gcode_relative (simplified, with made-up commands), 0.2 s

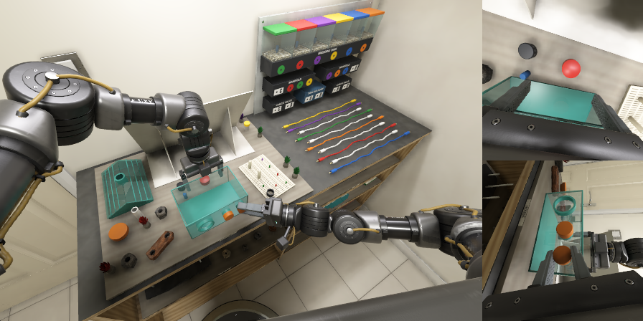R 425 -64 896, 41 90 -17, -10 23 97, 28. L 554 50 892, 1 0 -100, 36 -93 0, 110. Base. Head -9 49. Camera 127 -12 1463, 65 -10 -75, -15 -99 0

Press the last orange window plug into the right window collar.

T1 G91 G1 X-2.6 Y-0.5 Z0.1 A0.0 B0.0 C0.0 S1.4
T2 G91 G1 X0.0 Y0.0 Z0.0 A0.0 B0.0 C0.0 S110.0
